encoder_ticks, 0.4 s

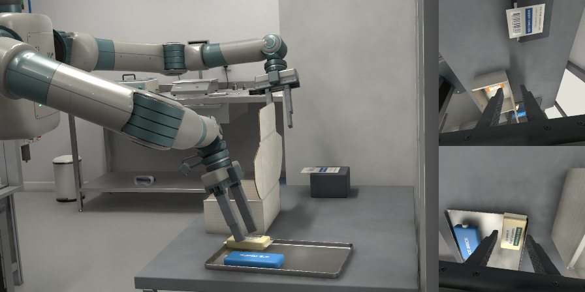R joints 71 22 -99 103 49 -85 108, 610 -79 891, 33 -13 -93, 36 93 0, 66. L joints 78 49 -73 69 107 -83 -86, 714 344 1087, 4 -49 -87, 97 -20 16, 40. Torso joints 831. Base. Camera 687 -1629 1366, -8 98 -17, 100 7 -6
2858,2300,924,3219,2601,1080,3277,66,2937,2610,1217,2837,3266,1107,1068,40,831,0,0,2048

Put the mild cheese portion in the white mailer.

2848,2327,920,3229,2584,1096,3269,66,2937,2610,1217,2836,3266,1107,1069,40,831,0,0,2048
